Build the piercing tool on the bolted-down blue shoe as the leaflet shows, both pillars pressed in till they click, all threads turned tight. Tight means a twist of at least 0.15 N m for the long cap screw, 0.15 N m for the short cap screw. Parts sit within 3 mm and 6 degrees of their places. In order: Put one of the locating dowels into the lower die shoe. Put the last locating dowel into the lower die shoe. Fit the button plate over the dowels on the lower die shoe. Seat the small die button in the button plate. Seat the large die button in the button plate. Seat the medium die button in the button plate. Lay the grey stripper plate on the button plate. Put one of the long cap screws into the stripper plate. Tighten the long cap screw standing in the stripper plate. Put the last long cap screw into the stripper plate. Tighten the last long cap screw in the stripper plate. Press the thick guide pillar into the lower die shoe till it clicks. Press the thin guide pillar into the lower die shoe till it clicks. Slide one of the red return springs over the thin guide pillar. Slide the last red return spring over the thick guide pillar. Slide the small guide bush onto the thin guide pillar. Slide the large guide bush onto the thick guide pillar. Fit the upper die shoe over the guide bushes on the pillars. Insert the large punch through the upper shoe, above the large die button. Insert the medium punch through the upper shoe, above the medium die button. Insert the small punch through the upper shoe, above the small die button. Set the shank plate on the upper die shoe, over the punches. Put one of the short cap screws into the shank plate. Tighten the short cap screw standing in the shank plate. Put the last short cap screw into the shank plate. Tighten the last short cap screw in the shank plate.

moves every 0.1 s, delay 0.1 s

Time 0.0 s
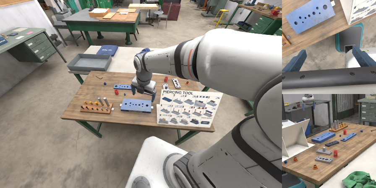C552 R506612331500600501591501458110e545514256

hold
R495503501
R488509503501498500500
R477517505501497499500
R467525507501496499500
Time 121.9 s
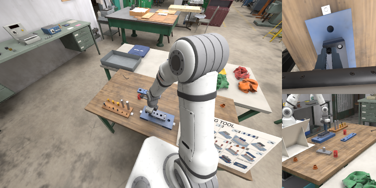C552 R523673336502600500568499573011e534531298

R500499501501556499500
R500499501501556500500
R500499501501555500500
R500500502500555499500
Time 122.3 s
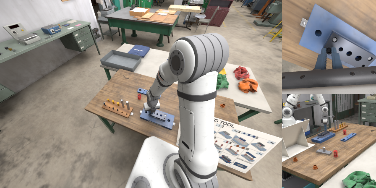C552 R523673336501600499600499500011e534531298

R500500502500555499500
R501500502501556499500
R501500502501556499500
R501500502501555499500
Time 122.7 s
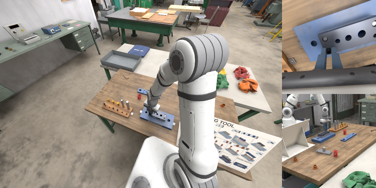C552 R523673336500600498568499427011e535531298

R501500502501555499500
R501500502500556499500
R501500501500556499500
R501500501500555499500
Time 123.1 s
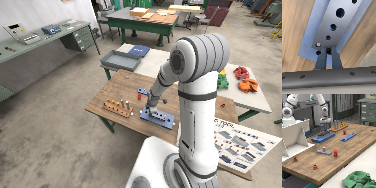C552 R522673336498600499493499400011e535531298

R501499501500555499500
R501499501501556499500
R501499501501552499500
R501498501500533499500
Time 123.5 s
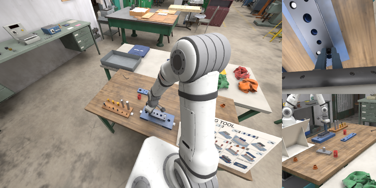C552 R522673336498600500424499435011e535531298

R501497501
hold
hold
R500500500500500500500
hold
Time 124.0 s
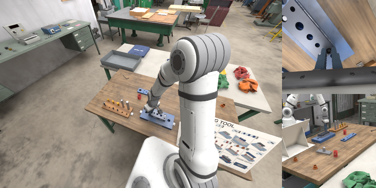C552 R522673336498600500417499444011e535531298

hold
hold
R500500500500500500510
hold
hold
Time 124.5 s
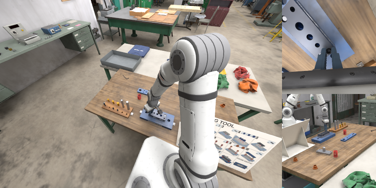C552 R522673336499600500417499444018e535531298

hold
R501499500501490500500
R501499500501468499500
R501500499500450499500
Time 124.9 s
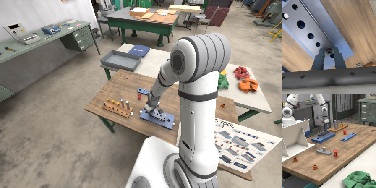C552 R523673336499600500430500428021e535531297

R500500499500442499500
R500500500500441500500
R500500500499441501500
R500500500499441501500
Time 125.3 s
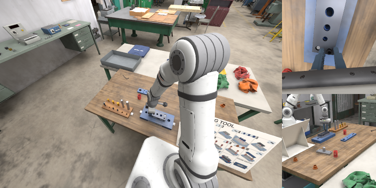C552 R523673336500600500509500400021e535531298

R500500500500441501500
R500499500500441500500
R500499500500441500500
R499500500500441501500
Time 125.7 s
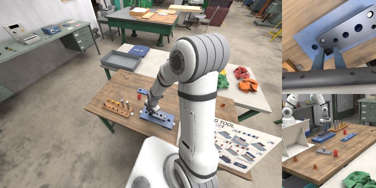C552 R523673336500600500582500443021e534531297

R500500500500441501500
R500500500500441500500
R500500500500441500500
R500500500499441500500
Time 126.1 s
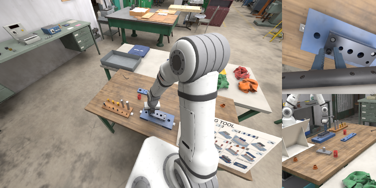C552 R522673336500600500596500526021e534531298

R500500500499441500500
R500500500500441501500
R500500500500441501500
R500499500500441501500
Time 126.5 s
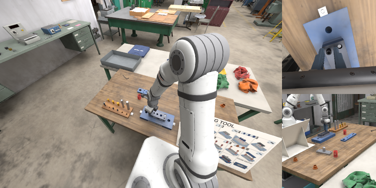C552 R523673336500600500542500591021e535531298

R500499500500441500500
R500500500500441500500
R500500500500441500500
R500500500500441501500
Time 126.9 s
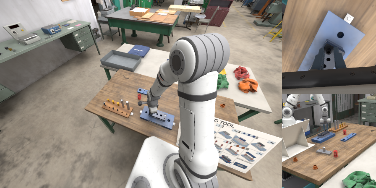C552 R523673336500600500457500590021e534531298

R500500500500441501500
R500500500500441501500
R500500500500441500500
R500499500500450500479
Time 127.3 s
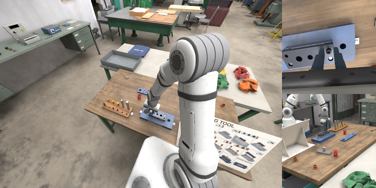C552 R523673336500600500403500525021e534531298

R500499499500472500500
hold
hold
hold
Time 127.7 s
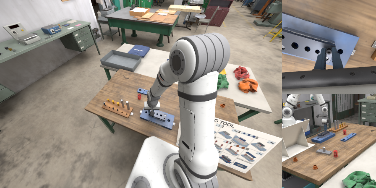C552 R523673336500600500400500501012e534531297

hold
R500500500500509500500
R500500500500532500500
R500500500500551500500
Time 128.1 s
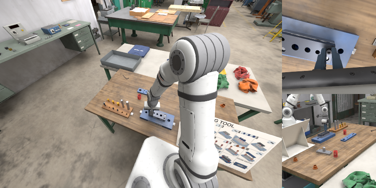C552 R522673336500600500402500521012e534531297

R500500500500558500500
R500500500500560499500
R500500500500560499500
R500500500500560499500
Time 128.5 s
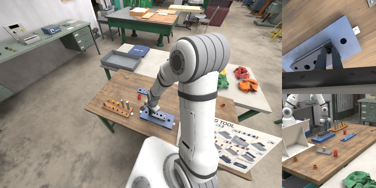C552 R523673336500600500454500589012e535531298

R500500500500560499500
R500500501500560499500
R500500501500560500500
R500500501501560500500
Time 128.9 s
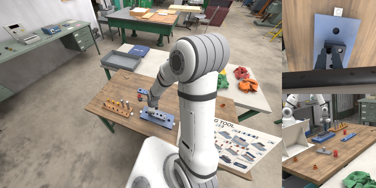C552 R523673336500600500539500592012e535531298

R500500501500560499500
R500500501500560499500
R500500501501560499500
R500500501501560499500
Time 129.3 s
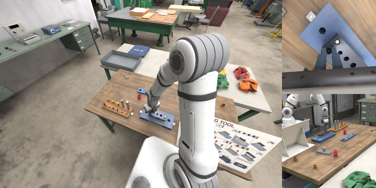C552 R523673336500600500596500528012e534531298

R500500501501560499500
R500500501501560500500
R500500501501560500500
R500500501500560499500
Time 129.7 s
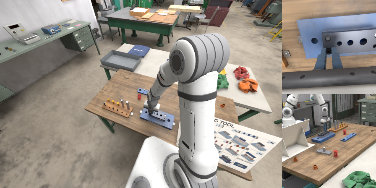C552 R522673336500600500582500443012e534531298

R500500501500560499500
R500500501501560499500
R501500501501560499500
R501500501501560500500
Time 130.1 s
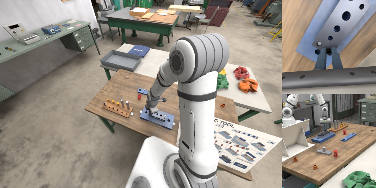C552 R523673336500600500508500400012e534531298

R501500501501560500500
R501500501500560499500
R501500501500560499500
R500500500501551499500
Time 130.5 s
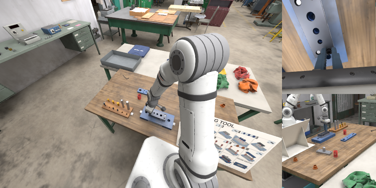C552 R523673336500600500428500431012e535531298

R500500500501528499500
hold
R500500500500501500500
hold
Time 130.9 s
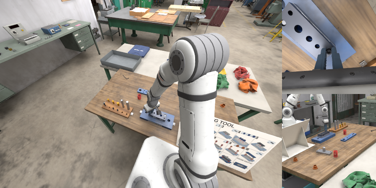C552 R522673336500600500413500451012e534531298

hold
R500500500500500500510
R500500500500500500509
hold
hold
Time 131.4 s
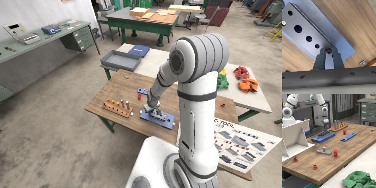C552 R522673336500600500413500451021e534531298

R500500500500491500500
R500500500500470500500
R500500500500452501500
R500500500500445501500
